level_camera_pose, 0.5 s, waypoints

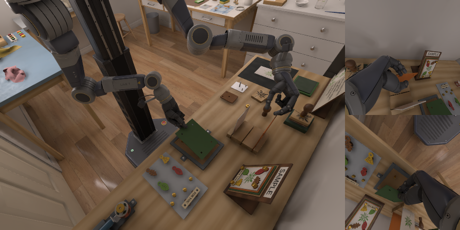R -18 607 423, 69 28 -67, -20 96 20, 0, tips 14 37 125, 24 48 125, 5 50 125, -10 42 56, -22 42 51. L 309 504 404, -63 58 -52, -72 -19 66, 20, tips 15 -29 124, 24 -64 126, 6 -64 125, -10 -40 66, -21 -39 59. Base. Camera 1484, -9 77 63, 99 11 0
R495652356569528433480596520000t500500500i500500500m500500500r500500500l500500500 L577626351437558448428481566020t500500500i500500500m500500500r500500500l500500500 B500500500

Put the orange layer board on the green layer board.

R496653356569528433480596519000t503528488i497493496m500488493r500499500l501500500 L584632351443560444428496569019t500500501
